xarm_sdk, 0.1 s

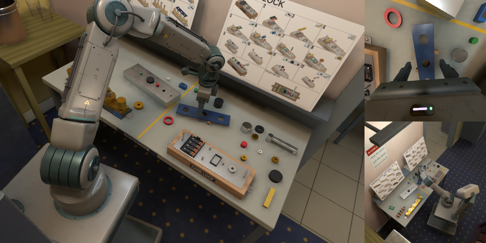R 537 -223 60, 0 0 -100, 99 12 0, 75. Base. Camera -171 -319 745, 65 15 -75, 34 -94 11
arm.set_servo_cartesian([537.2, -222.6, 60.1, 179.8, 0.0, 96.8])
arm.set_gripper_position(576)
base.move(0.0, 0.0, 0.0)

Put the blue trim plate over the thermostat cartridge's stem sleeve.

arm.set_servo_cartesian([537.1, -223.6, 43.0, 179.8, 0.0, 96.8])
